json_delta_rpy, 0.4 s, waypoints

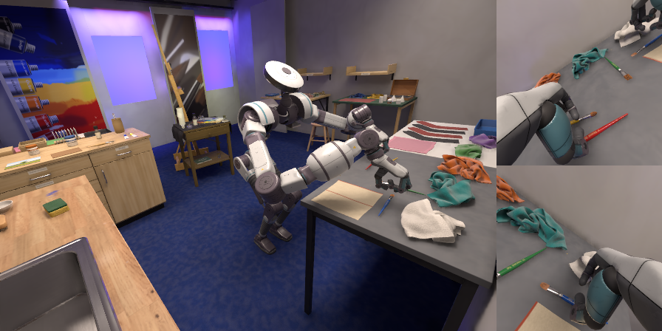R 836 -98 861, 1 1 -100, 99 12 1, 9, tips 25 36 132, 27 77 133, 9 54 91. L 622 266 867, 0 -1 -100, -100 -6 0, 9, tips 25 -37 131, 27 -77 133, 9 -54 91. Base. Camera 1107 -1068 1407, -72 57 -41, 65 76 -8

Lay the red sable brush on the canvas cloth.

{"right": {"position": {"x": 0.0, "y": -0.1, "z": -4.4}, "rotation": {"roll": 0.0, "pitch": -0.1, "yaw": 0.0}, "grip": 0.12, "thumb": {"thumb_x": -0.5, "thumb_y": -3.6, "thumb_z": 1.4}, "index": {"index_x": -1.1, "index_y": 6.1, "index_z": 1.5}, "middle": {"middle_x": -0.3, "middle_y": 0.0, "middle_z": 1.8}}, "left": {"position": {"x": -4.9, "y": -1.4, "z": -11.8}, "rotation": {"roll": 0.0, "pitch": 0.1, "yaw": 0.0}, "grip": 0.11, "thumb": {"thumb_x": -0.5, "thumb_y": 2.8, "thumb_z": 1.9}, "index": {"index_x": -0.6, "index_y": -5.0, "index_z": 2.1}, "middle": {"middle_x": 0.0, "middle_y": 0.2, "middle_z": 2.0}}}
